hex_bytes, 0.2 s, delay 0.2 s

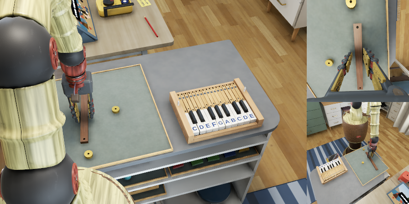R -237 982 814, 0 100 -1, -99 0 -12, 36. Base. Camera 1754, 0 75 66, 100 -1 0

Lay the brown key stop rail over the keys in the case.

7FF7FA83B80A7FD800BA8800800800
